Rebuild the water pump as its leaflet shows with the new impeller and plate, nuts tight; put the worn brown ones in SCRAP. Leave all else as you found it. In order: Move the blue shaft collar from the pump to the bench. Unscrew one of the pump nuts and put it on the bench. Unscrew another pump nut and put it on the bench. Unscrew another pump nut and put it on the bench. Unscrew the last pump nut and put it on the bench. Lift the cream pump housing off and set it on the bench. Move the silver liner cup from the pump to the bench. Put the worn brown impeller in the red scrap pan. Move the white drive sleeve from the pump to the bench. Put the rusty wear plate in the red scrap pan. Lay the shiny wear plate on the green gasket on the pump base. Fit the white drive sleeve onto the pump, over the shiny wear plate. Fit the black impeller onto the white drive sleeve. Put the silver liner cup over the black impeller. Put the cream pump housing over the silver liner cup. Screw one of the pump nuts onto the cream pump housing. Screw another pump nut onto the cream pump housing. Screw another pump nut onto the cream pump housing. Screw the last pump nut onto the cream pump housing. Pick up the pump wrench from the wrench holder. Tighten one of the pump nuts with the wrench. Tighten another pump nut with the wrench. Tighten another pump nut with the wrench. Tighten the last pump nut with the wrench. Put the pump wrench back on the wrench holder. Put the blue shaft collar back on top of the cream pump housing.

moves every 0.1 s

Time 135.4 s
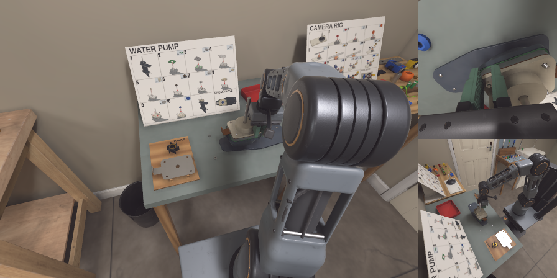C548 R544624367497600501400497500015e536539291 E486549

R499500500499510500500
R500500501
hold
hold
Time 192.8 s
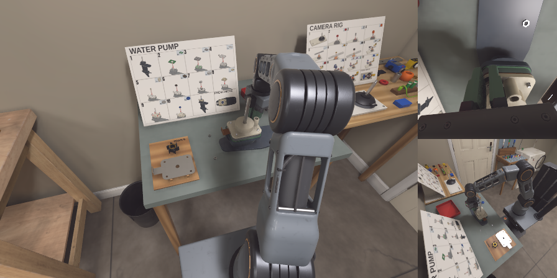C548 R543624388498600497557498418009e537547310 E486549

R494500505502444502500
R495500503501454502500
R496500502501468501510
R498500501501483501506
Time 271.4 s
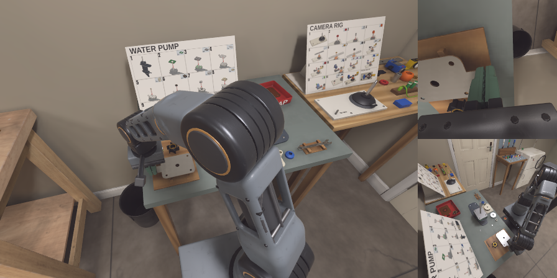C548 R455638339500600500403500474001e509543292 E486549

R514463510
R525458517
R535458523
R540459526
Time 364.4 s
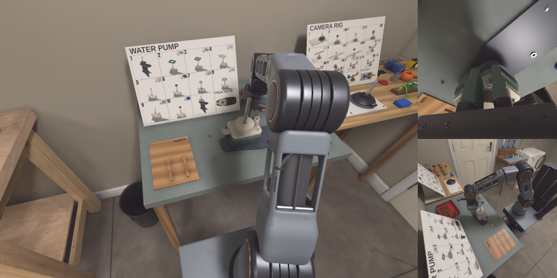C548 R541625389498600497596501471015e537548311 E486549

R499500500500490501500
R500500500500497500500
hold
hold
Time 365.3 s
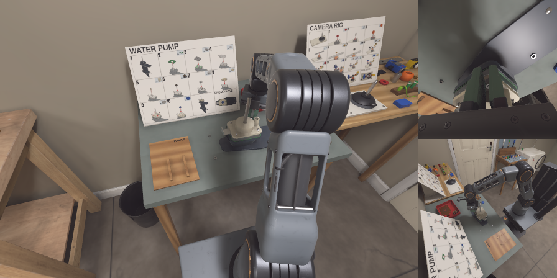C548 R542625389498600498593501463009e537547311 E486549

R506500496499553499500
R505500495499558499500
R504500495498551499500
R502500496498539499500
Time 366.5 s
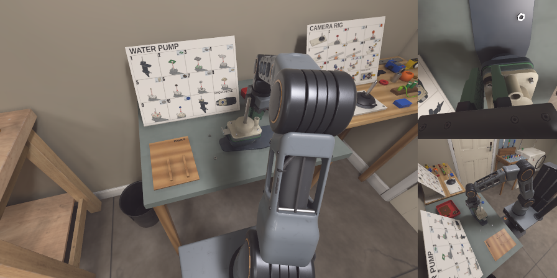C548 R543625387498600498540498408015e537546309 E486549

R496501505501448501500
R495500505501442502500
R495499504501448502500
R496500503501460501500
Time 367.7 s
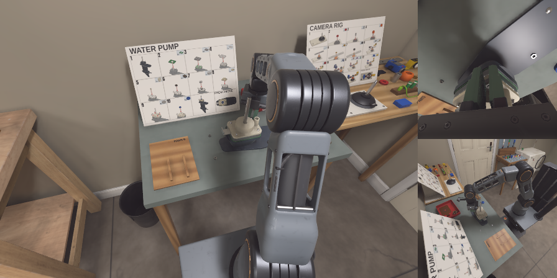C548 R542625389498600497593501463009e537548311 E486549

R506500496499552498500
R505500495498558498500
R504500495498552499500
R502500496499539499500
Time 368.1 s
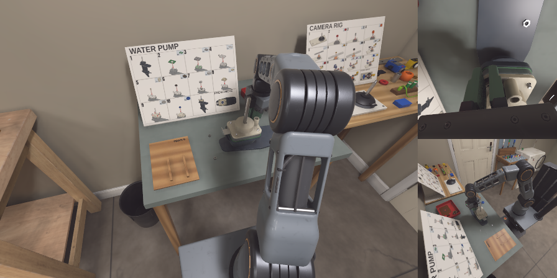C548 R543625387497600497541499409009e537547310 E486549

R501500498499524499510
R500500499499511499506
R500500500500503500500
hold
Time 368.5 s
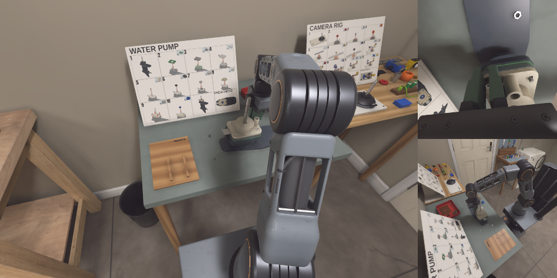C548 R544625387498600498527498404012e538546309 E486549

hold
hold
R499500501500487500500
R498500504501464501500
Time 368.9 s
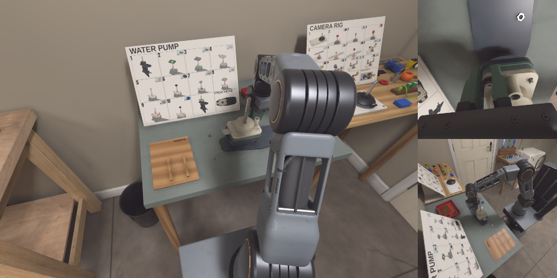C548 R543625387498600497540498408015e537546309 E486549

R496500506501448501500
R495500505501442501500
R495500504501448501500
R496500502501460501500
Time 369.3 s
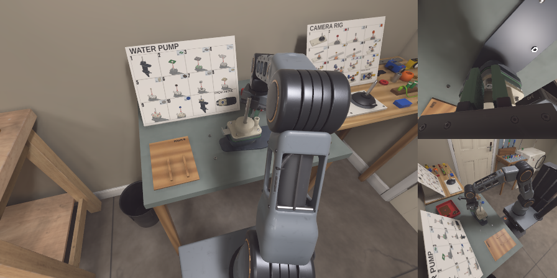C548 R542625389498600497592501461015e537547311 E486549

R497500501501476501485
R499500501500489501500
hold
R500500500500500500500
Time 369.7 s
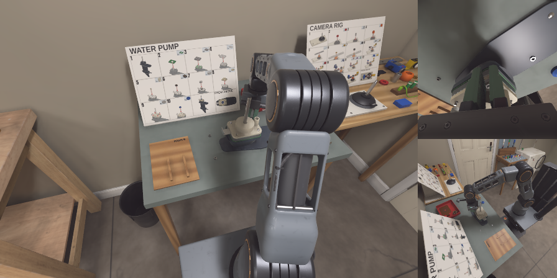C548 R541625389498600497597502476009e537548311 E486549

hold
hold
R502500499500513500500
R504500498499536499500
R506500496499553499500
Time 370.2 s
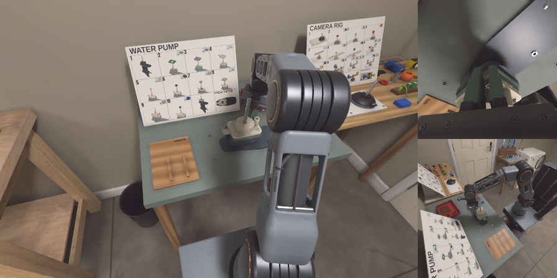C548 R542625389498600497589501454009e537547311 E486549

R505500495498558498500
R504500495498551498500
R502500496499539499500
R501500497499525499500
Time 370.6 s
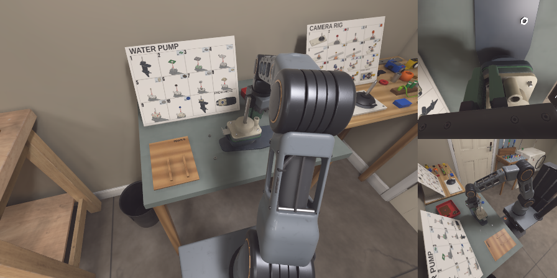C548 R544625387498600498537499407009e538546309 E486549

hold
hold
R499500501500500500500
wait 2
R499500501500500500510
R499500501500500500506
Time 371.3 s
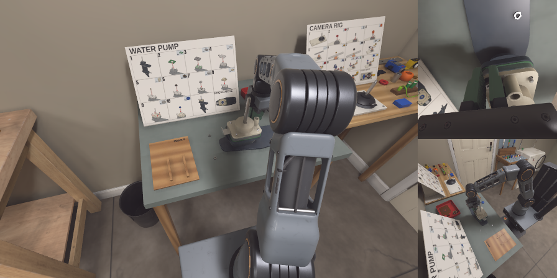C548 R544625387498600497527498404009e537546309 E486549

hold
hold
R500500500
hold
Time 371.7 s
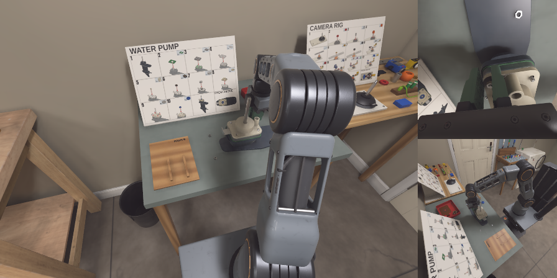C548 R544625387498600497527498404015e537546309 E486549

R500500501500487501500
R498500504501464501500
R497500505501448501500
R495500505502442502500
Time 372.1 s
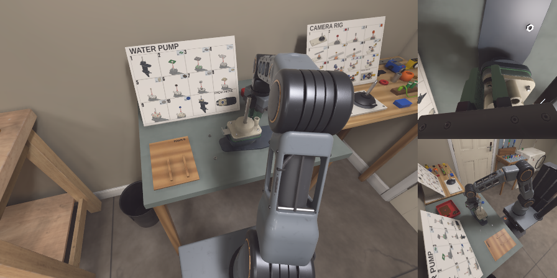C548 R543625388498600497565499424015e537547310 E486549

R495500504501448502500
R496500503501460501500
R497500501501476500485
R498500500501490500500
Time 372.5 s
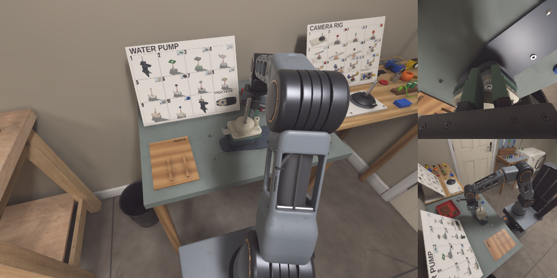C548 R541625389498600497596501473015e537548311 E486549

R499500500500497500500
hold
hold
hold
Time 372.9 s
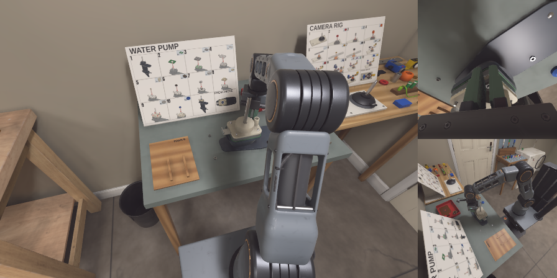C548 R541625389498600497597501476009e537548311 E486549

R502500500500513500500
R504500498499536500500
R506500497499553499500
R505499495499558498500
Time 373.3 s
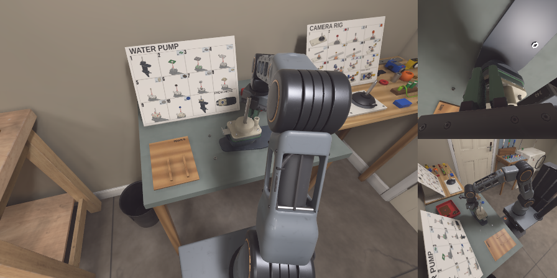C548 R542625388498600497578500437009e537547311 E486549

R504499495499551498500
R502499496499540499500
R501499498499525500510
R500499499499511500506
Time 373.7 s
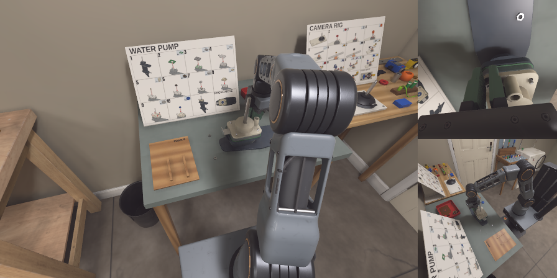C548 R544625387498600498529499404009e537546309 E486549

hold
hold
hold
hold
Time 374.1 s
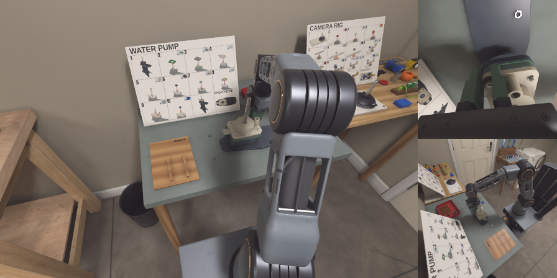C548 R544625387498600497527498404015e537546309 E486549

R500501502500487500500
R498501504501464501500
R496501505501448501500
R495500505501442501500
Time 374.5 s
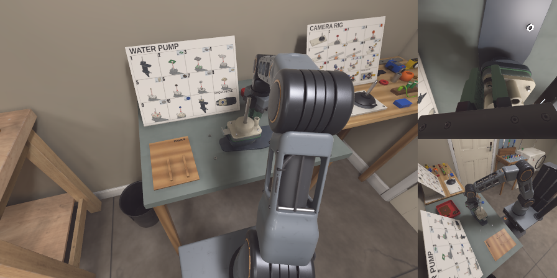C548 R543625388498600497565499424015e537547310 E486549

R495499504501448501500
R496500503501460502500
R497500501501476501485
R499500500500489500500
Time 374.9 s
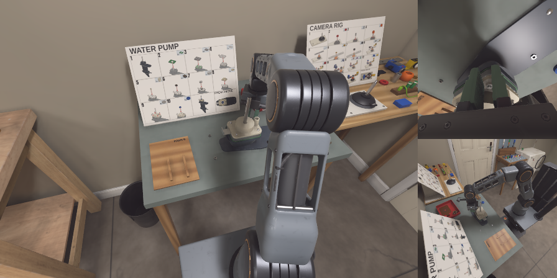C548 R541625389498600497596501473015e537548311 E486549

R500500500500497500500
hold
R500500500
hold
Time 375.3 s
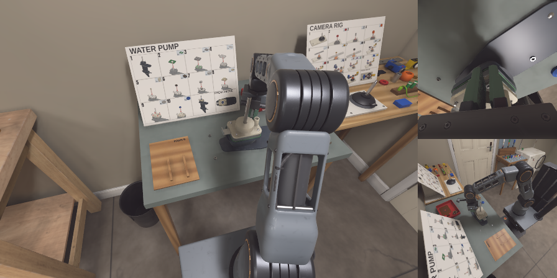C548 R541625389498600497597501476009e537548311 E486549

R502500499500513500500
R504500498499536499500
R506500496499553499500
R505500495498558498500
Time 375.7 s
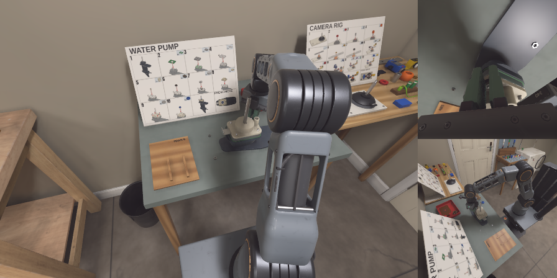C548 R542625389497600498577501437009e537547311 E486549

R504500495498551498500
R502499496499539499500
R501499497499525499510
R500499499499511500506
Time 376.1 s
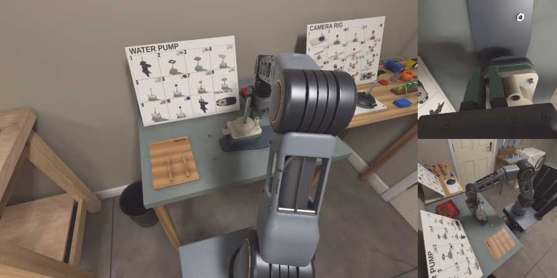C548 R544625387498600497529498404009e537546309 E486549

hold
hold
hold
hold
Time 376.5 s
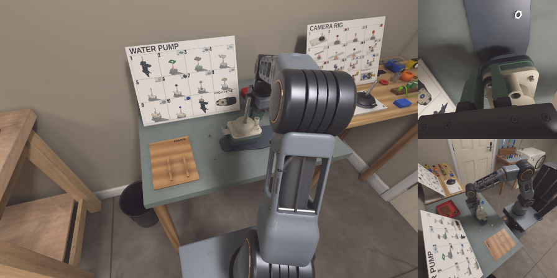C548 R544625387497600497527498404015e538546309 E486549

R499501502501487500500
R498501504501465500500
R496500505501448501500
R495500505501442502500
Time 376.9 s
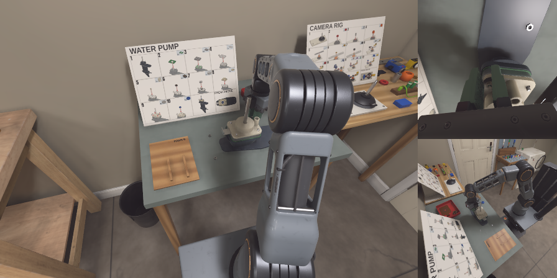C548 R543625388498600497565499424015e537547310 E486549

R495500504501448502500
R496500502501460501500
R497500501501475501485
R499500501501489500500
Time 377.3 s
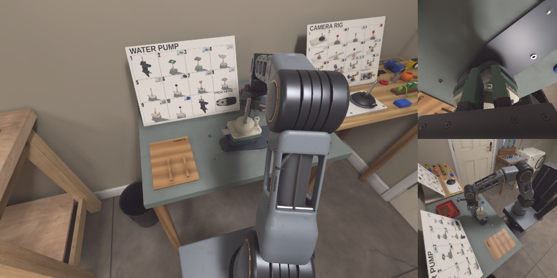C548 R541625389498600497596501473015e537548311 E486549

hold
R500500500
hold
hold
R502500499499513500500
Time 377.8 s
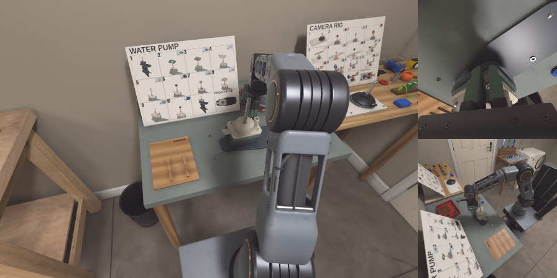C548 R541625389498600498597501476009e537548311 E486549

R504500498499536500500
R505500496499552499500
R505500495499558498500
R504499495498552498500
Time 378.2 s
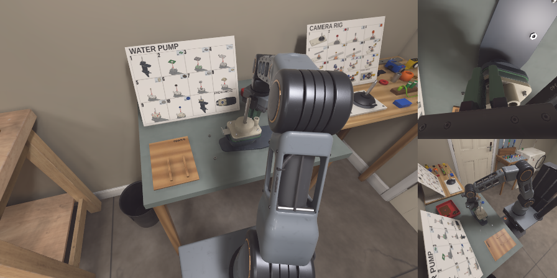C548 R543625388498600498563500422009e537547310 E486549

R502499496498539499500
R501499497499524499510
R500499499500511500506
hold
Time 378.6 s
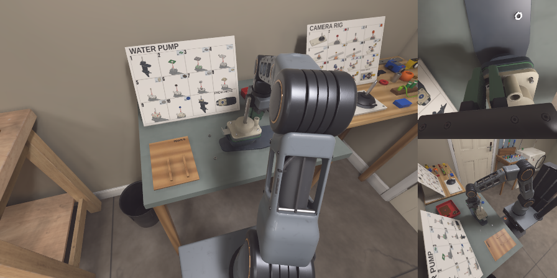C548 R544625387498600498528498404011e537546309 E486549

hold
R499500502500487500500
R498501504500465501500
R496501505501448501500
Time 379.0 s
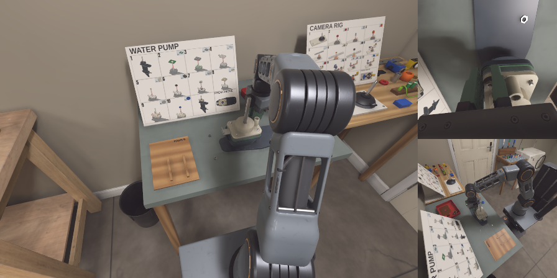C548 R543625388498600497548499412015e537547310 E486549

R495500505501442501500
R495500504501448501500
R496500503501460501500
R498500501501476501485
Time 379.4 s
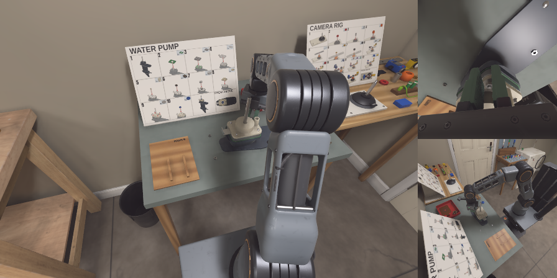C548 R541625389498600497594501467015e537548311 E486549

R499500500501489501500
hold
hold
hold
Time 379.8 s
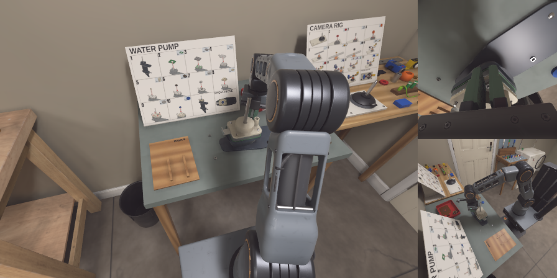C548 R541625389498600498597502476009e537548311 E486549

hold
R501500499499511500500
R503500499499529499500
R504500498499533499500
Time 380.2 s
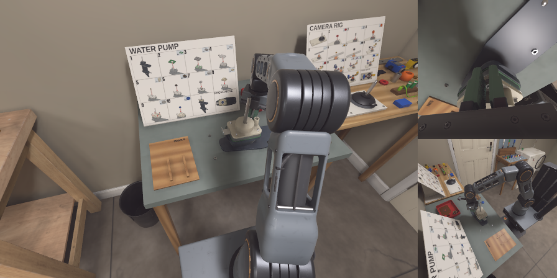C548 R542625389498600497588501452009e537547311 E486549

R502499499499519499500
R501499500500506500500
R500499500500501500500
hold
R500499500500500500510
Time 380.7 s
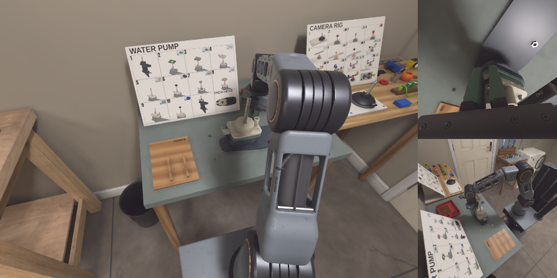C548 R542625389498600497583500444009e537547311 E486549

R500499500500500500509
hold
hold
hold
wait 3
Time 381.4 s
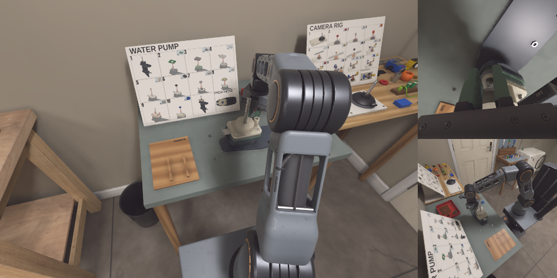C548 R542625389498600497583500444018e537547311 E486549

R500496500
R501491500
R504486502500502500500
R508485503500506500508
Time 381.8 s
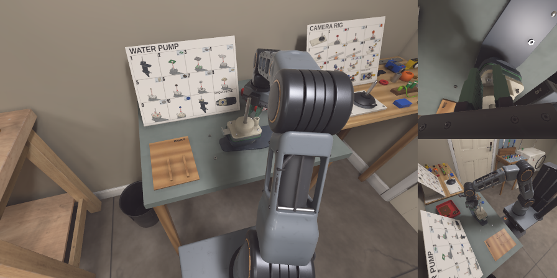C548 R543621389498600497582500442018e537547310 E486549

R513490499500514500500
R517496493500523500500
R519502487500530499500
R520507484500535499500
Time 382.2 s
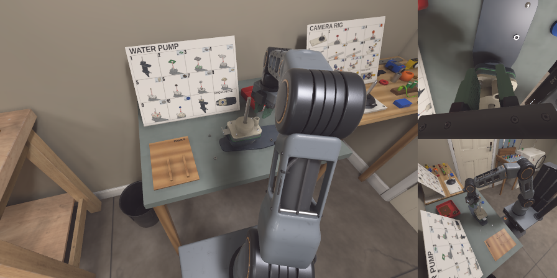C548 R550620386498600498556500417026e539546308 E486549

R520511483501538499500
R519515484500538499500
R517518485500538499500
R516521487500538499500
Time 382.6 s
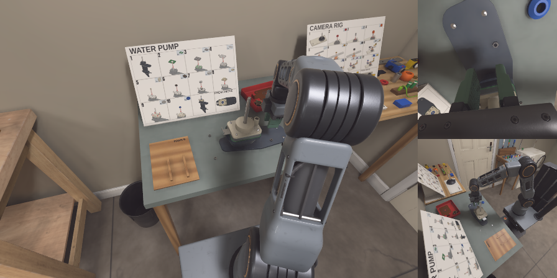C548 R558626379498600500504500400026e541544304 E486549

R516522487500538499500
R515522487499537499500
R513519489499533499500
R510515491500526499500
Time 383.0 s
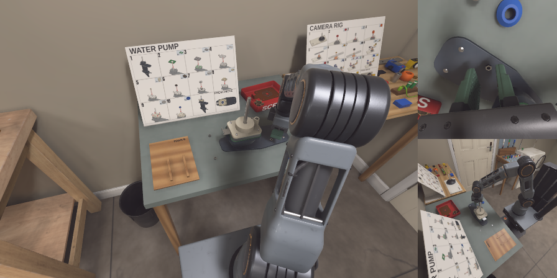C548 R564635374500600500455500411026e544544304 E486549

R506509495500515499500
R502503498
hold
hold
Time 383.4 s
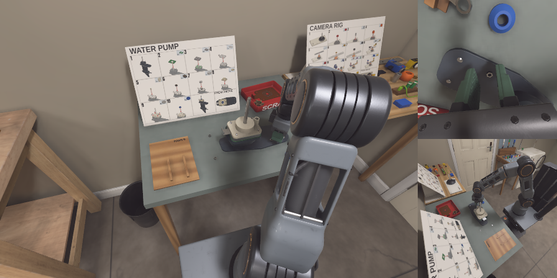C548 R565636373500600500448500415026e544544304 E486549

R498508501
R497516502
R498519502
R499515500
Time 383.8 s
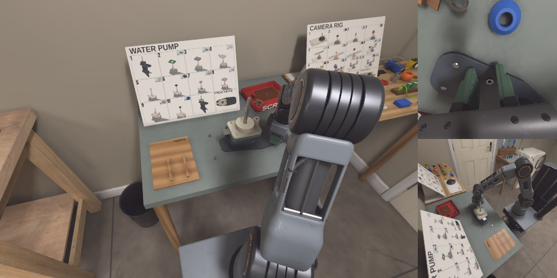C548 R564642374500600500448500415026e545546306 E486549

R500508499
R500502500500501500474
hold
hold
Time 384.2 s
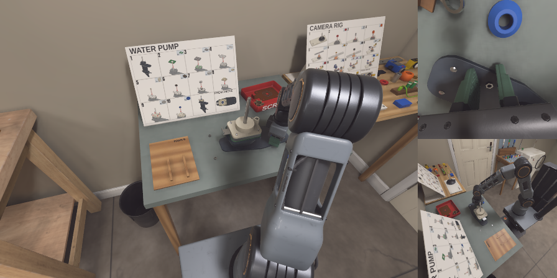C548 R564644374500600500447500415026e545546307 E486549

hold
hold
hold
hold
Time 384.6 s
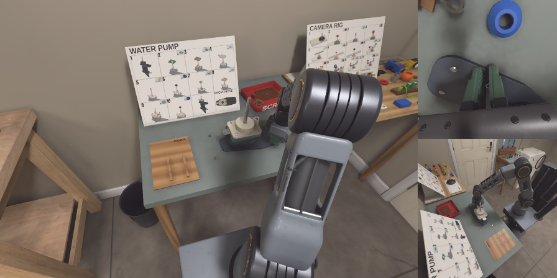C548 R564644374500600500447500415009e545546307 E486549

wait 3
R500494500
R500487500500499500500
R497475500501493500500
R493467499501486501500
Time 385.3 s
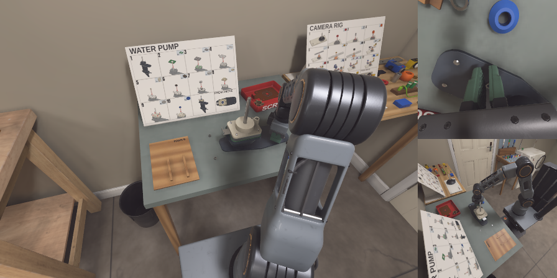C548 R564638374500600500450500413009e544545305 E486549

R487466498500475501500
R483470497500465501500
R480474497501460501500
R480476496501460501500
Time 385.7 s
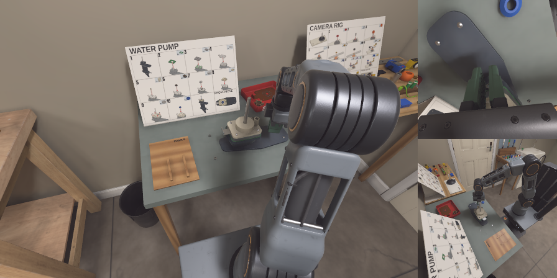C548 R557625373499600501494501400009e540541297 E486549

R481481497501464501500
R482487499501469501500
R483499501500478501500
R486509502500488500500
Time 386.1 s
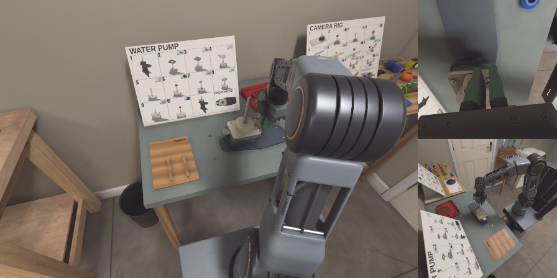C548 R549620372497600501538502407009e538540294 E486549

R492513502500495500500
R497510501
R500506500
R500503500
